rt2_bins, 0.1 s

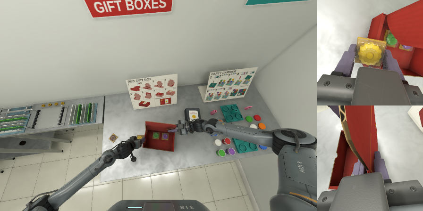R 377 -83 1034, 1 85 -53, 100 -1 0, 19. L 311 141 982, 39 -27 -88, -4 -96 27, 57. Base. Head 0 66. Camera 219 0 1807, 41 0 -91, 0 -100 0

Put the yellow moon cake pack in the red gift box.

0 128 128 128 128 128 128 203 124 106 128 129 127 125 111 128 128 128 128 128
